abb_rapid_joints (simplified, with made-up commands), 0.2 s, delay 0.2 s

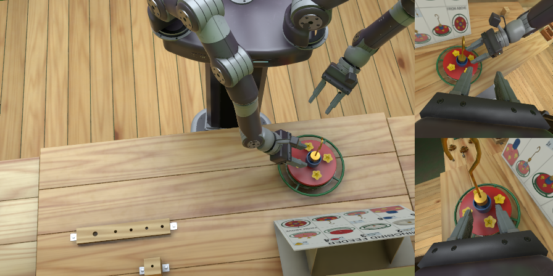R joints -44 59 60 47 120 41 18, 311 233 104, -4 76 -65, 100 3 -2, 52. L joints 87 33 45 124 78 37 -16, 195 268 242, 56 -46 -69, -46 -86 20, 50. Torso joints 957. Base. Camera 945 13 1589, -41 -5 -91, -9 100 -2
T_ROB_R: MoveAbsJ [-44.1,59.4,59.5,46.7,119.7,41.0,17.7], v10, fine, tool0;
T_ROB_R: g_MoveTo 51.5;
T_ROB_L: MoveAbsJ [87.0,33.4,44.9,124.2,77.6,36.6,-15.5], v10, fine, tool0;
T_ROB_L: g_MoveTo 49.9;
Set_torso [957.1];
Set_base [0.0,0.0,0.0];

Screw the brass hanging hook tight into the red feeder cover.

T_ROB_R: MoveAbsJ [-41.7,67.8,56.1,41.5,116.3,45.4,17.3], v200, fine, tool0;
T_ROB_L: MoveAbsJ [58.1,22.0,41.1,130.0,99.2,28.7,0.7], v600, fine, tool0;
Set_base [-0.2,-0.1,0.0];
